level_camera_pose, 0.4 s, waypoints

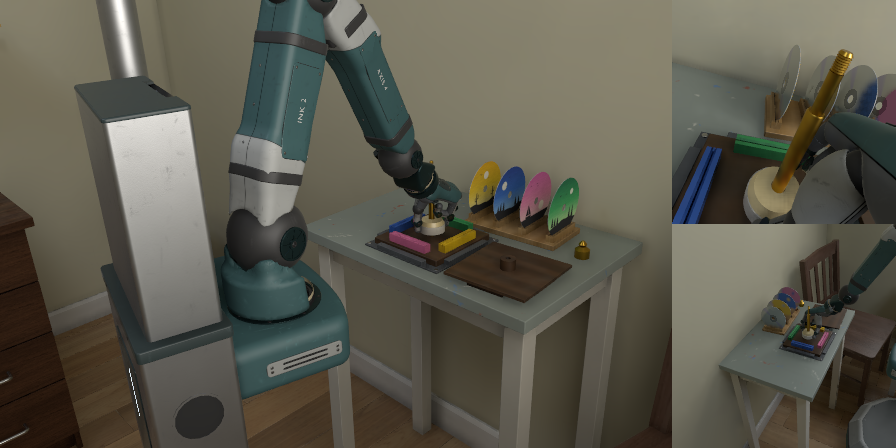R 164 520 1192, -13 92 36, 94 0 35, 31, tips 15 14 124, 15 75 125, 6 45 63. Base. Camera 565, -2 39 92, 100 6 0
R541630548487592536594500535031t500500500i500500500m500500500 B500500500

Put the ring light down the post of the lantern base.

R541633548487592536594499535016t500513499i501488498
